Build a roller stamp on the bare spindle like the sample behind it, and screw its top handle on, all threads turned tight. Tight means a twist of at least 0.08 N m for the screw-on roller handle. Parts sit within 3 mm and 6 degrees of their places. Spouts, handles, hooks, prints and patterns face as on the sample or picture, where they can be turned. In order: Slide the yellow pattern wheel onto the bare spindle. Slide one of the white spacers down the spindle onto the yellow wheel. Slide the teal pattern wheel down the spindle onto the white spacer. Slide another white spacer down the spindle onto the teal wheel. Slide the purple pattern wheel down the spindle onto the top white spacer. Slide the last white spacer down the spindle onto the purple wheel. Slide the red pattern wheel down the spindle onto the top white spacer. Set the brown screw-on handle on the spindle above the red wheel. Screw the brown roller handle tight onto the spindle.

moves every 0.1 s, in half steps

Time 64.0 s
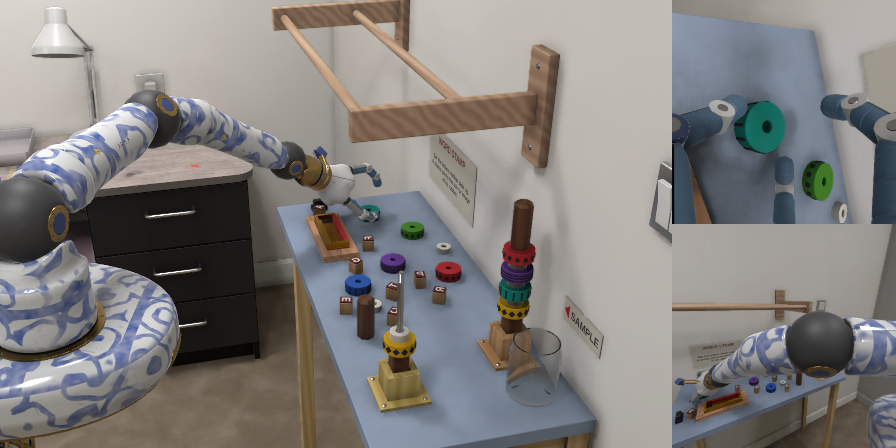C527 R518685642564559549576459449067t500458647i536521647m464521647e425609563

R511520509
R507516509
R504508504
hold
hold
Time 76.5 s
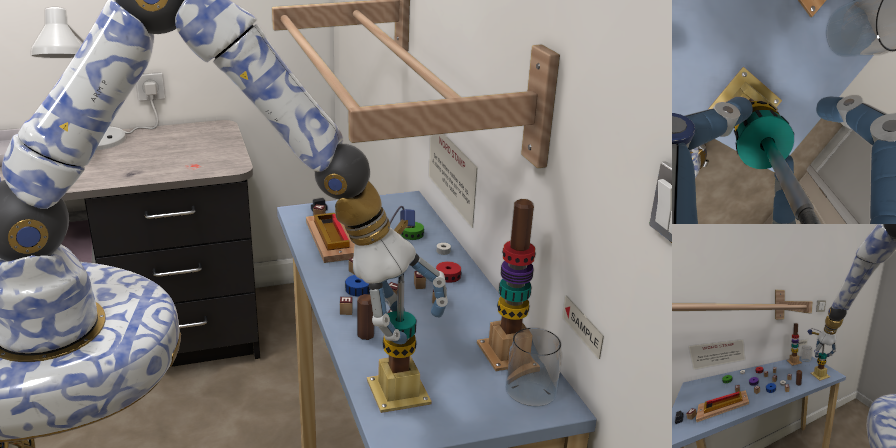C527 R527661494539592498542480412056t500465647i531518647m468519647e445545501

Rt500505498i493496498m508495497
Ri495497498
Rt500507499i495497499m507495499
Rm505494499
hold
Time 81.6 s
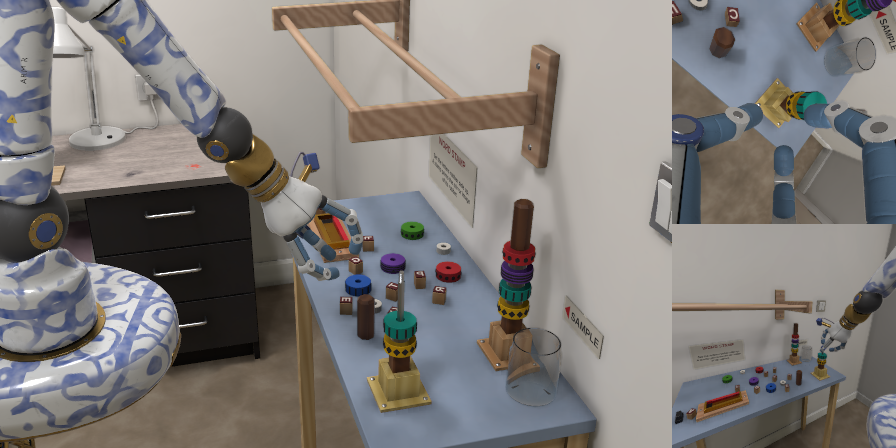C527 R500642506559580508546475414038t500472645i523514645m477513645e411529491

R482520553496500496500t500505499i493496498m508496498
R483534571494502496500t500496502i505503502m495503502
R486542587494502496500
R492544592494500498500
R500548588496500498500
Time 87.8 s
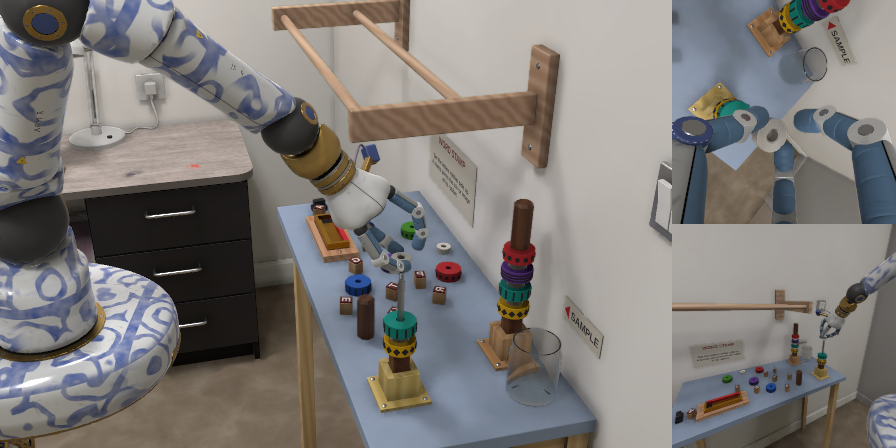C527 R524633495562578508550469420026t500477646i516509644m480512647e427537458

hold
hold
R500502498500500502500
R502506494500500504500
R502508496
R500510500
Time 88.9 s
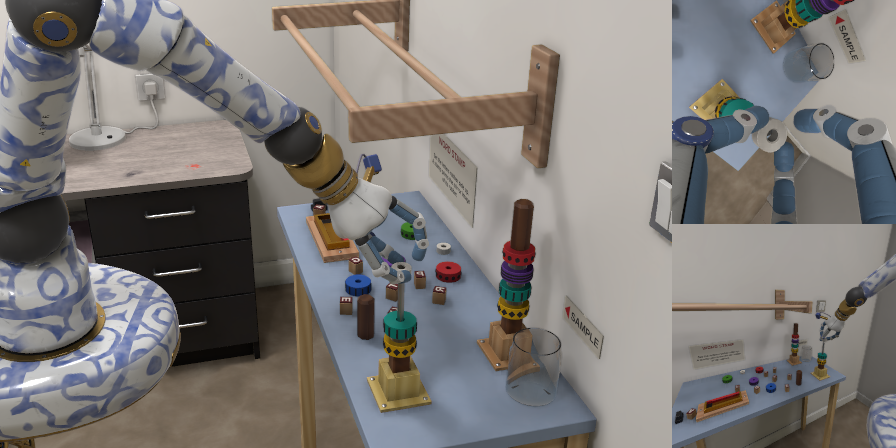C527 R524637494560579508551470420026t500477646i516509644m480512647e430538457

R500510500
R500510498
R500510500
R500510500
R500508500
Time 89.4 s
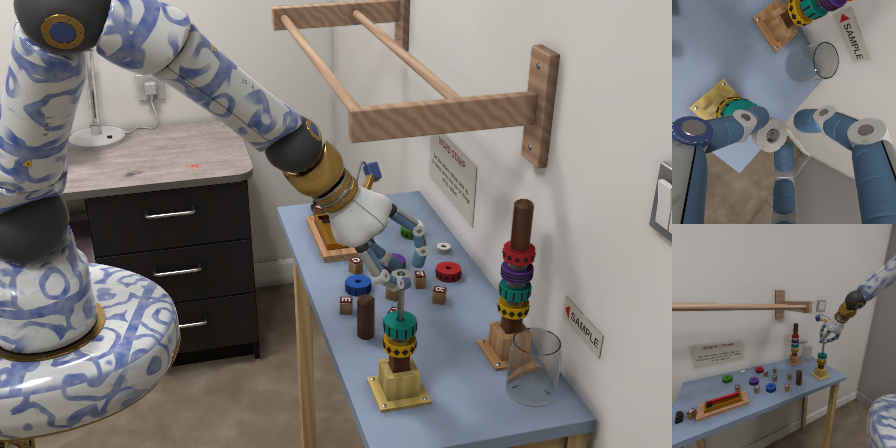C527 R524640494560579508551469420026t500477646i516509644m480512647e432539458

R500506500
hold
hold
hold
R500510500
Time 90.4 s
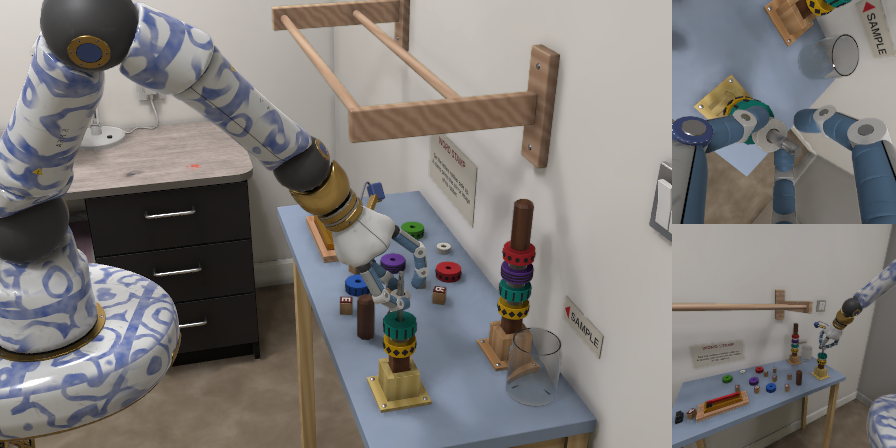C527 R525649494556583507552471420026t500477646i516509644m480512647e438543455

R502530500499500510500e527524484
R500530500499500508500e525522486
R500524500e518516493
R500516502500500502500
R500508500
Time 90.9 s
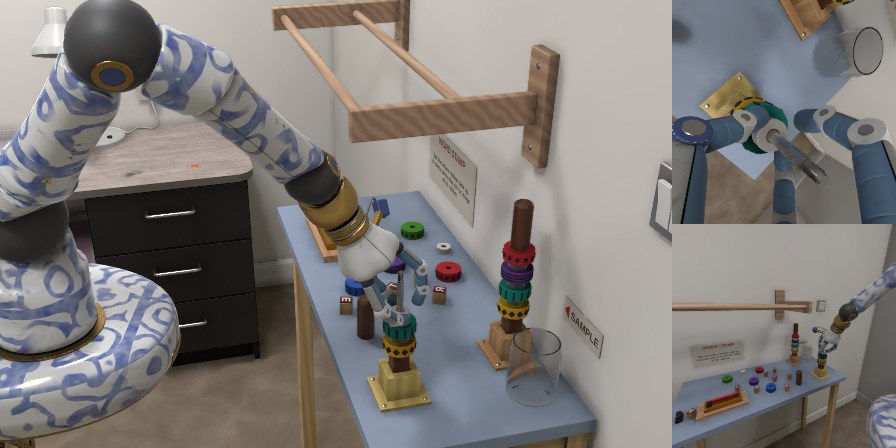C527 R525655494552585507554474420026t500477646i516509644m480512647e443548453

hold
hold
hold
Rt500502500m502497499
R500498500t500501500m501500500
Rt500499500i501501500m499500500
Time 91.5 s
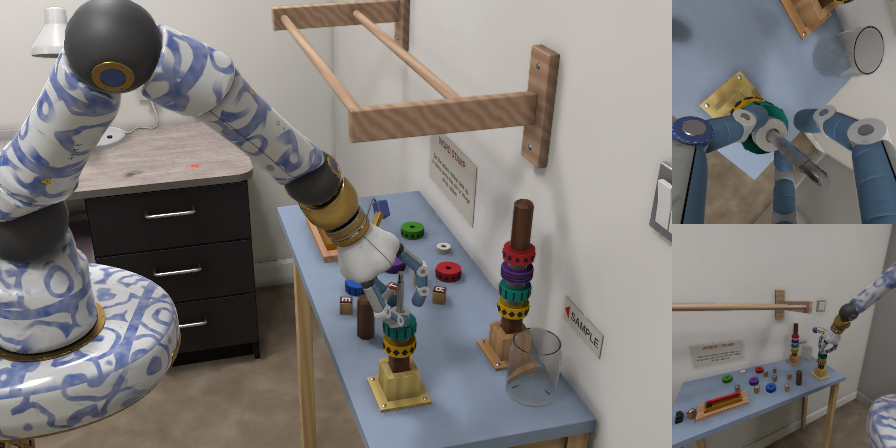C527 R525656494552585507554474420027t500477647i516509644m480512647e444548453

R500500500t500499499i502501500m498501500
Rt500498499i503502500m498501499
Rt500497500i503502500m497501500
hold
Ri503502500m498501500
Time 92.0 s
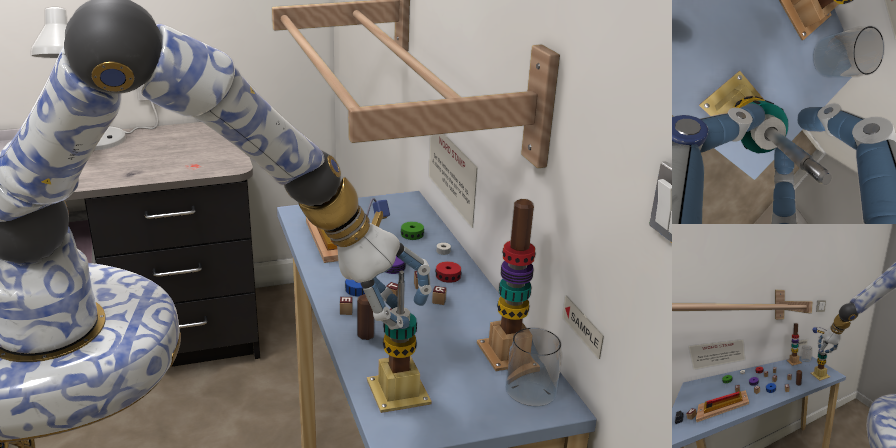C527 R525655494552585507554474420034t500473646i519511644m477513647e444548453

R500496500t500497500i505503501m497501500
R500482500t500492500i510506502m493504500
R500462500t500487500i514508502m489506500
R498438500t500488500i512507501m490506500
R494424502502500500500t500493500e455476491
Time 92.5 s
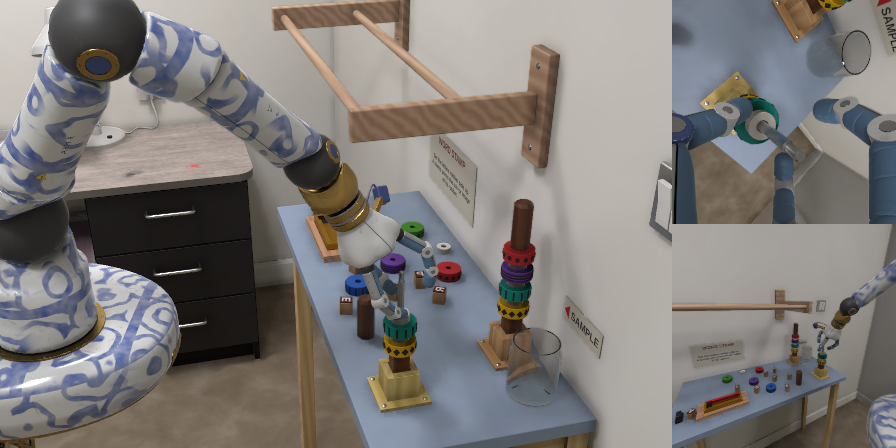C527 R525648494552585507554474420060t500461646i532519646m467519647e439544454

R488436505506498500500i504502500
R482460507508494501500
R469490514514492499500
R460514523518488499500
R459534541522486499500
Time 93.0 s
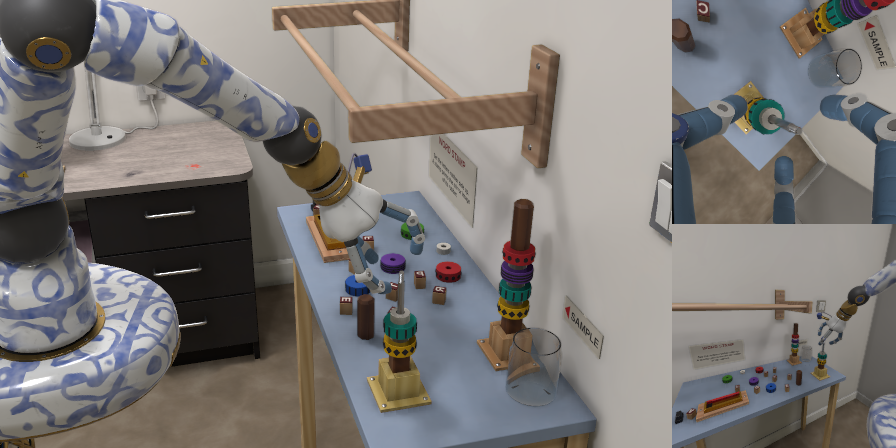C527 R518640498551584518559481421067t500458646i536521646m464521647e429541449

R466546556524484500500
R480542563518486499500e533506522
R494536566514488501500e539498551
R501532568512488501500e538486597
R509528575510488499500e539490611
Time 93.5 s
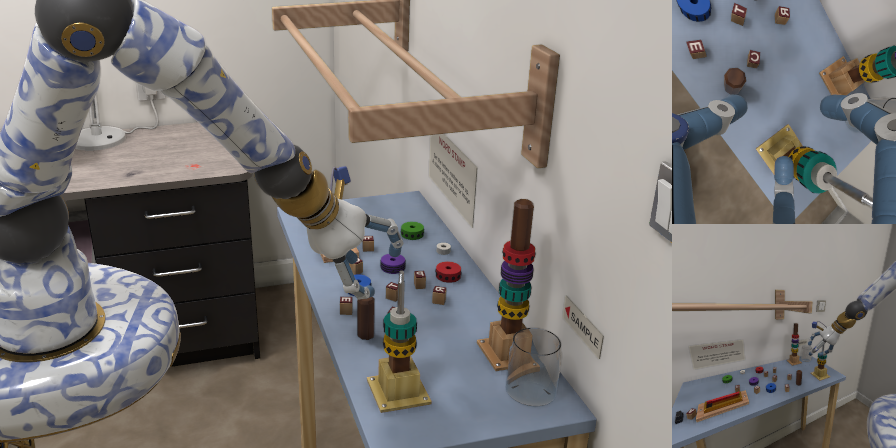C527 R513650515547579538568494427067t500458646i536521646m464521647e437540462

R515526577508488497500e542506587
R516530583508486497500e547518573
R518534587506486494500e549526571
R518536593505486490500e547530579
R518536593501488488500
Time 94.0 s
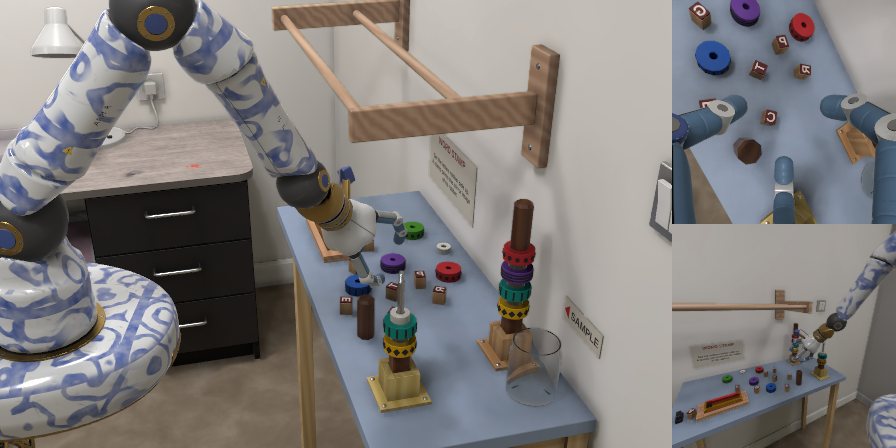C527 R518659539545574550577496436067t500458646i536521646m464521647e450545483

R516536593497490484500
R512536593495492482500
R510534595491496481500
R508534597489500479500
R504534596488500477500
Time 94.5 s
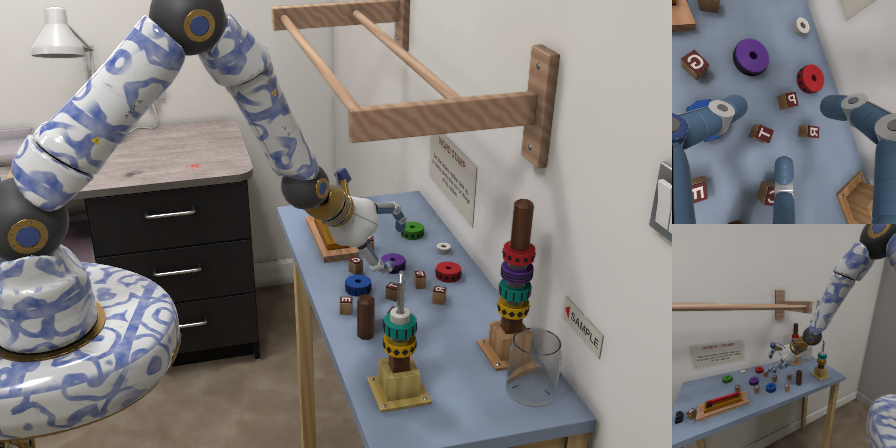C527 R521668565554569549579480442067t500458646i536521646m464521647e453555513

R504536596486502475500e453554637
R508540585487504479500e454562623
R511544573491502483500e463568600
R513542547495502490500e484558563
R514536525e500544532
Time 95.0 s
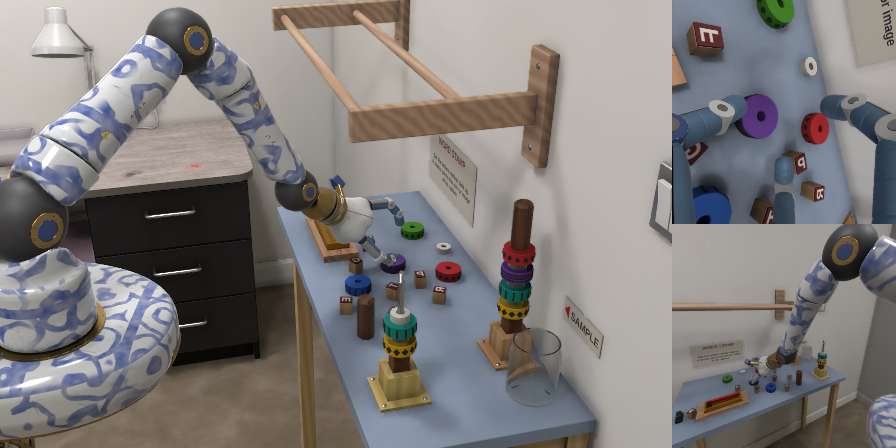C527 R524679586565563542573462444067t500458646i536521646m464521647e444571540

R510522507
R502510500
hold
hold
R506514504
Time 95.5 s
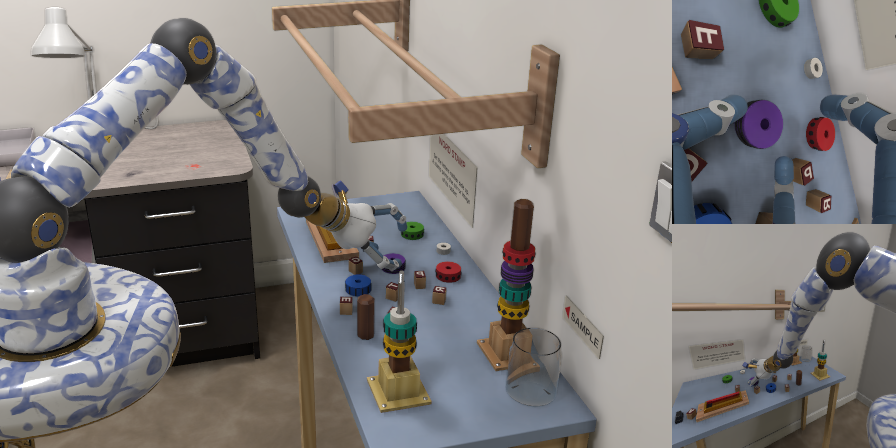C527 R526682587566563542573461444067t500458646i536521646m464521647e445574542

R511526509
R513530509
R512524507
R508514505
hold
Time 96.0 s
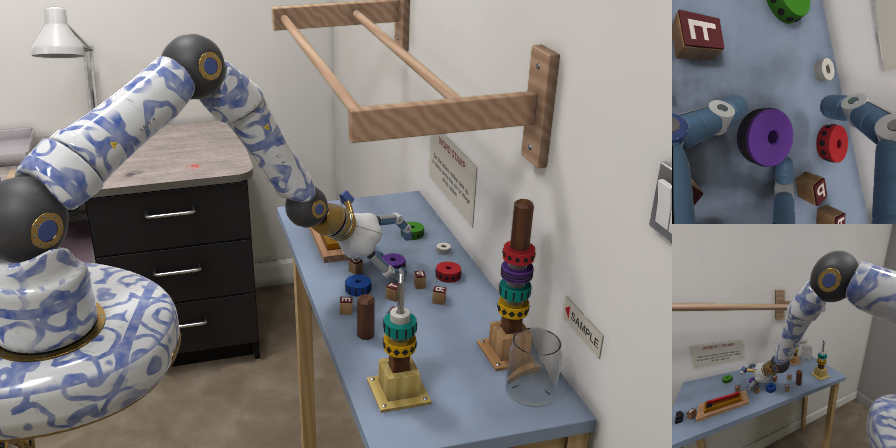C527 R529688589566563542573461444067t500459646i536521646m464521647e447580543

hold
Rt500502500i498499500m502499500
Rt500508500i493496500m507496500
Rt500511500i490494500m510494500
Rt500501500i498499500m503498500
Rt500503499i495497499m506496498
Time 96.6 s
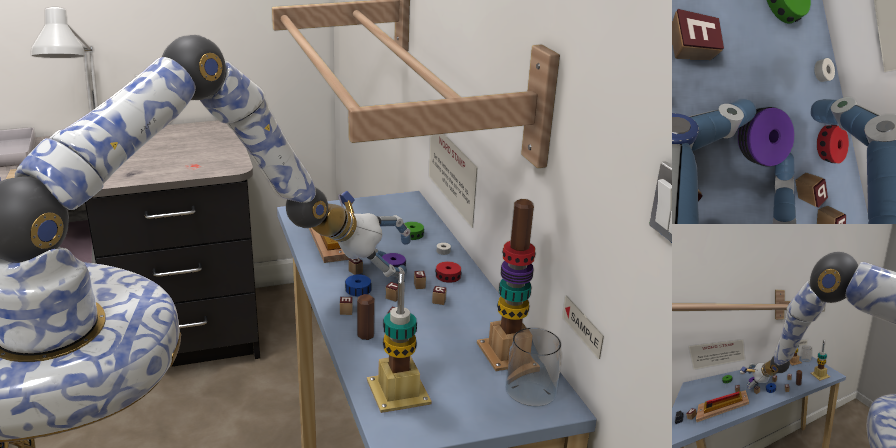C527 R529688589566563542573461444053t500465647i528516646m470518647e448581543

Rt500505498i494497498m508494497
R500496498m506495497
R498480496t500508498i495497498m507494498
R497462490i497498499m506493498
R492448471502504502500
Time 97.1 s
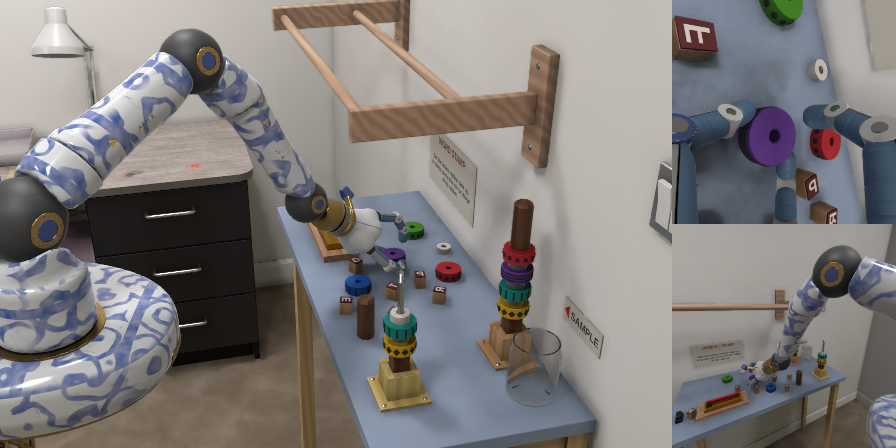C527 R528684588566563542573461444046t500466646i522513644m472519646e447577542

R485442451504506502500m505492498
R480440433504508504500
R479440420504510504500e481428453
R478442416504512504500
R478446412504512504500
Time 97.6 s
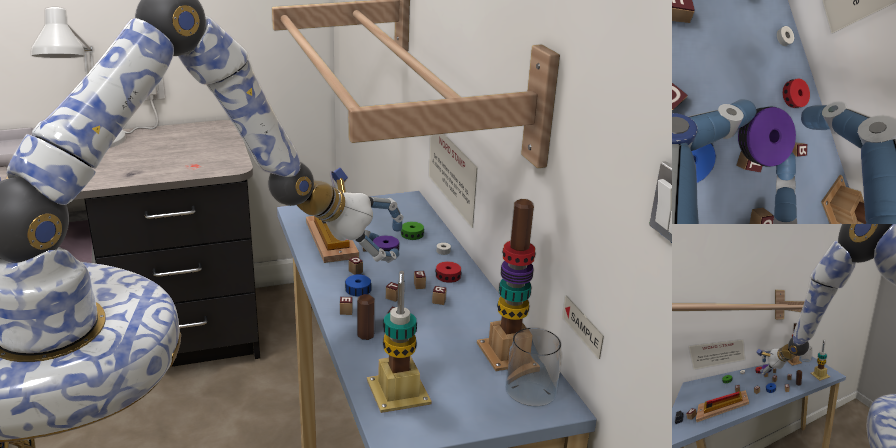C527 R523668570567563539569466437045t500466646i521512644m472518646e443558530

R480448410502512504500m505491498
R480450410502512502500
R480452410502514500500
R480452408502514500500
R482452409500514500500
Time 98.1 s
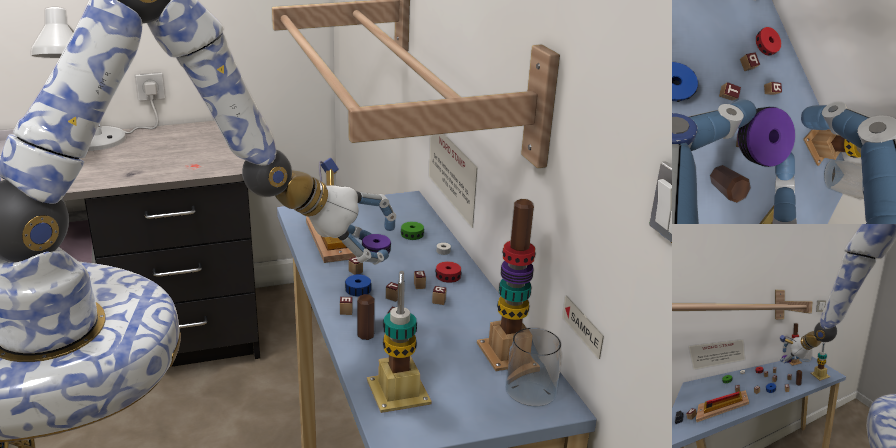C527 R518656548570563533563468429046t500466646i521512644m471518646e436544514

R482450409500514500500e455458451
R482452409500514500500e453462451
R484450411500514498500e452464443
R486448411500514498500
R486448411500514498500m505490498
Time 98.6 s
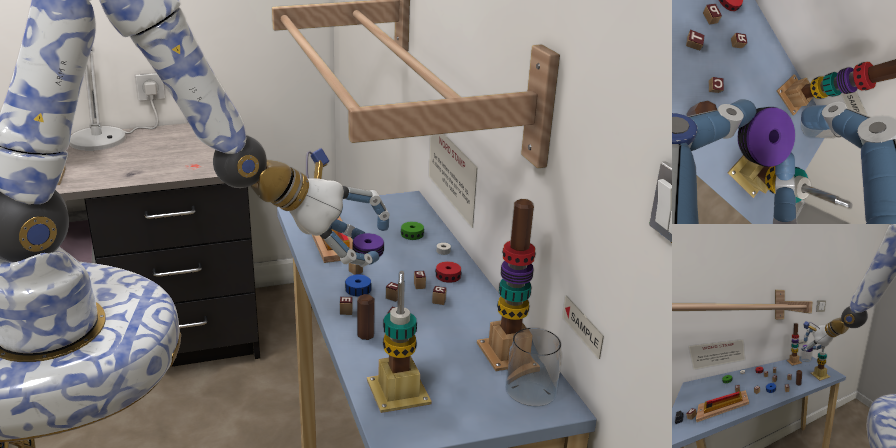C527 R513641520575562524552468421046t500466646i521512644m471518646e423533498

R492448411500514498500
R500448412500514498500
R517456421496516500500
R534468436492516501500
R547486457490514501500
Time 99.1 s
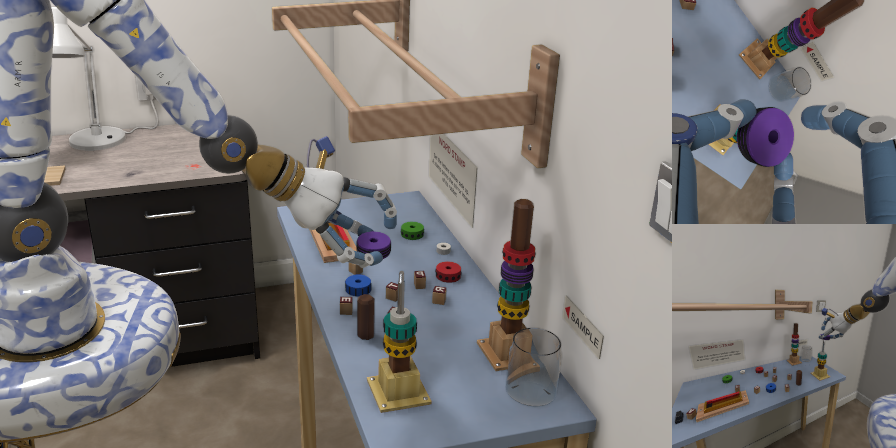C527 R515629498578562512541466415046t500466646i521512644m470517647e413529487

R550502473490514501500
R535516486492510499500
R516524495
R506516498
hold
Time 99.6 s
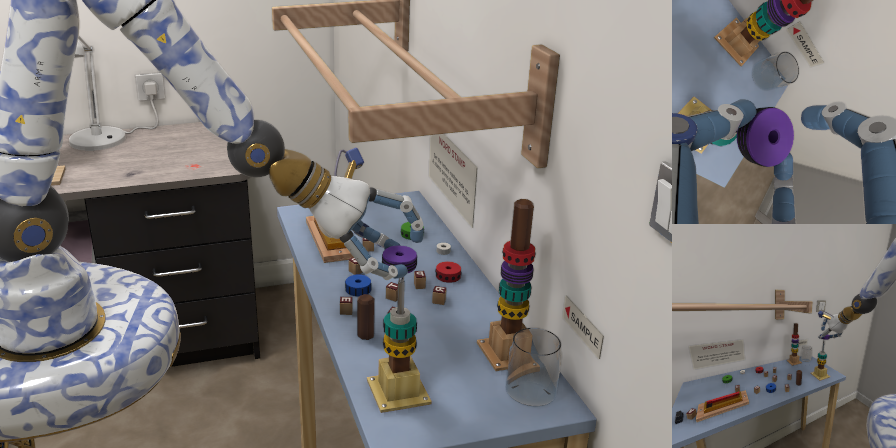C527 R523632494578563504535461415046t500466646i521512644m470517647e421532492

hold
hold
hold
R502502498
R502506498500500498500
R502508498
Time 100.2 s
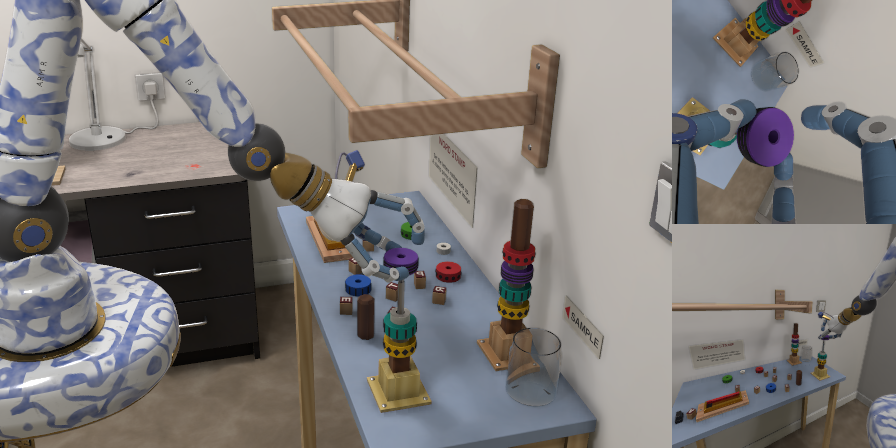C527 R524633494579562504535461415046t500466646i521512644m470517647e422532493

R500508500
R500508500
R500510500
R500510500
R500510500
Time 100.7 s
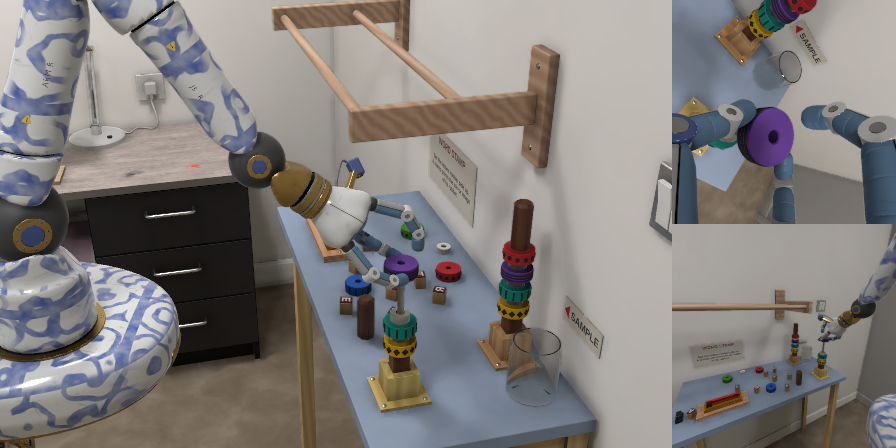C527 R524636494579562504535461415046t500466646i521512644m470517647e424533494

R500510500
R500510500t500507499m507492497
R500510500
R500510500
R500510500
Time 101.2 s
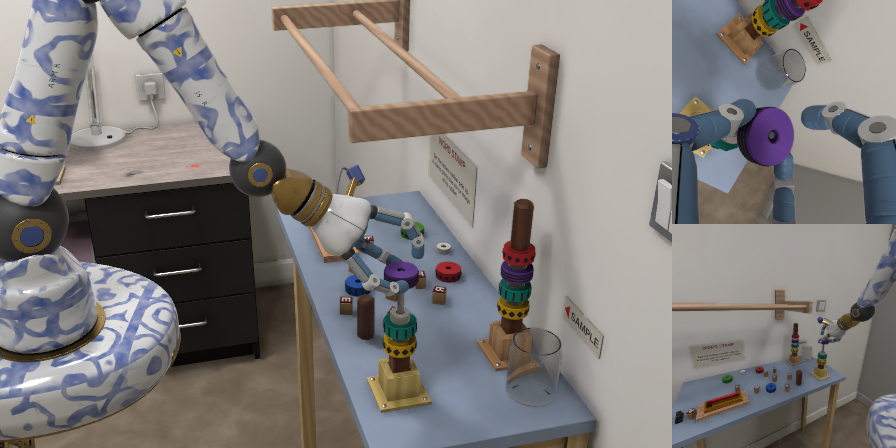C527 R524639494579562504535461415046t500466647i521512644m470517646e427534495

R500508500
R500506500
hold
hold
hold
R500510498
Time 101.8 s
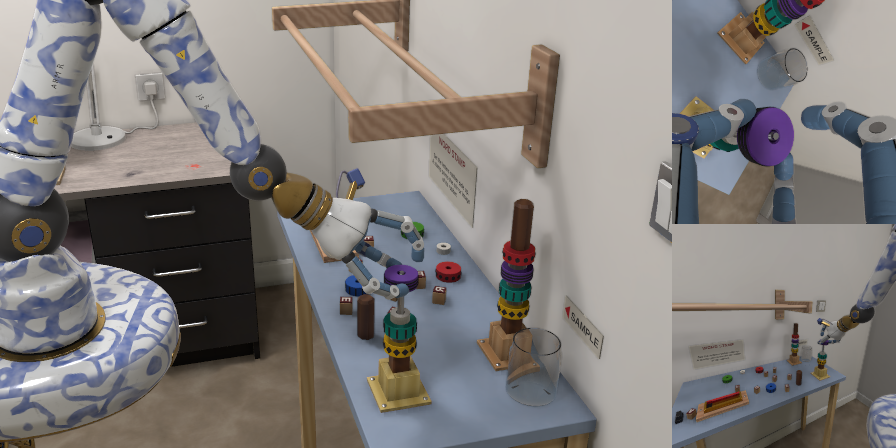C527 R524640494579562504535461415046t500466647i521512644m470517646e428534495

R500520498
R500526500500500502500
R500530500500500506500
R502530500499500508500
R502530500499500510500e521512513
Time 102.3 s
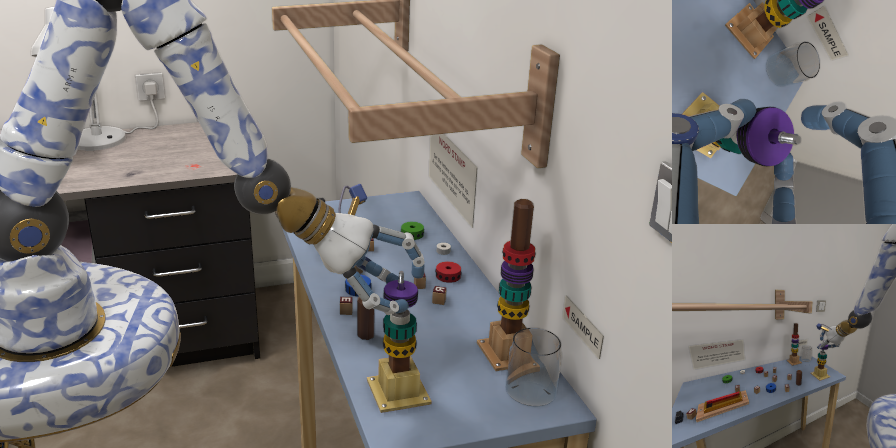C527 R524647494576565503536462415046t500466647i521512644m470517646e434537497

R502524500499500508500
R500518500
R500508500500500502500
hold
hold
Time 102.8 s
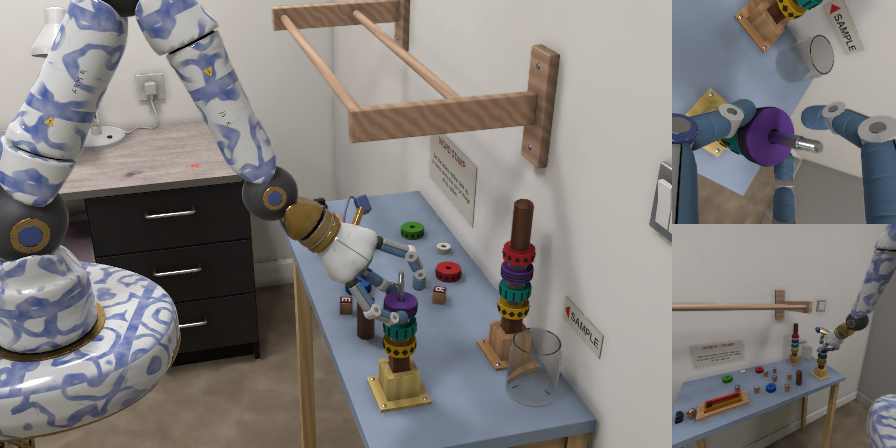C527 R524651494574568503538463415046t500466647i521512644m470517646e437539499

R500500500t500505498m505494498
R500502500t500502499m502498499
R500500500t500499500m499500500
Rt500499500i501501500m499500500
R500496500t500498500i502501500m498500500
R500494500t500498500i503502500m498501500
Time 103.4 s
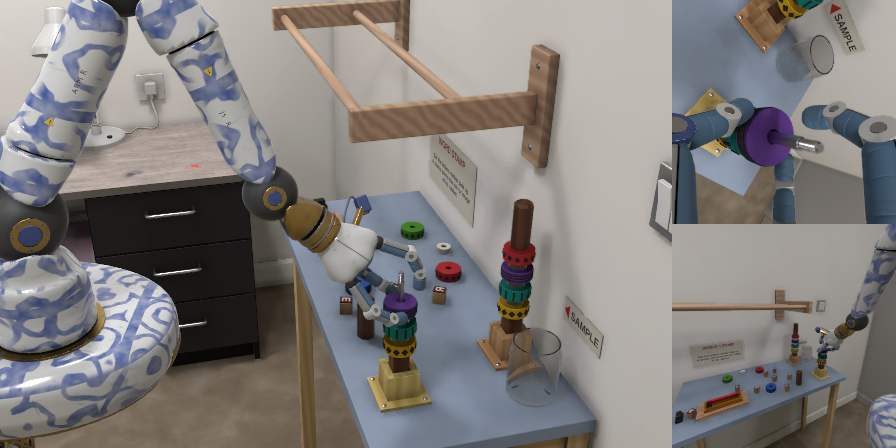C527 R524651494574568503538463415049t500464647i522513644m469518647e437539499

R500488500t500494500i508504501m495503500
R500482500t500495500i510506502
R498486500t500497500i510505502m498501500
R500494500i507504502
hold
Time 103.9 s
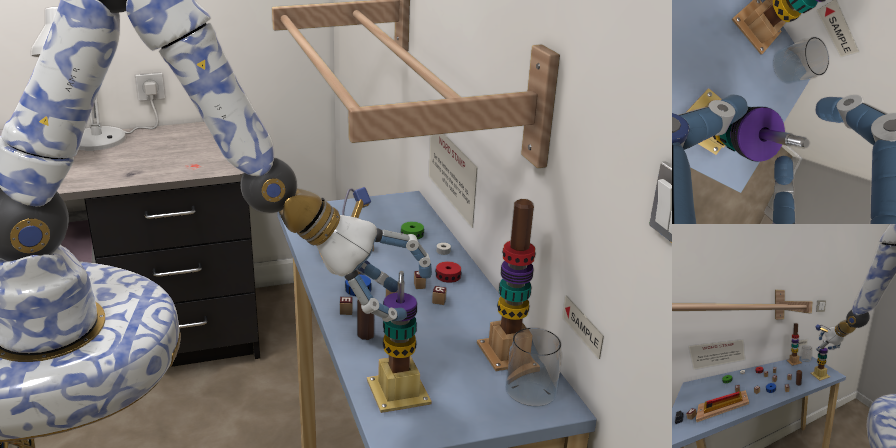C527 R524648494574568503538463415064t500459647i533519646m465520647e434537498

hold
R498480500t500503500i497499500m502499500
R498458500t500508500i495498500m507496500
R496446500t500511500m509495500
R492448499502498498500t500505500i496497500m504498500
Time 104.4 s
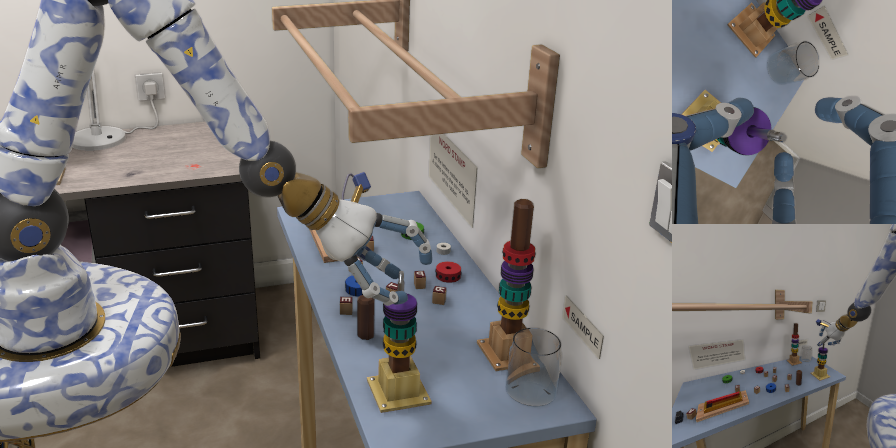C527 R524641494574568503538463415054t500466647i531518647m470517647e428534495

R486464501502496498500t500504500i496497500m504498500
R480484505502496498500t500501500i498499500m501500500
R475506514504494496500t500505499i495497499m506497499
R474518522504492496500t500501500i498499500m501499500
R480524535504490496500t500504499i494497498m505497498
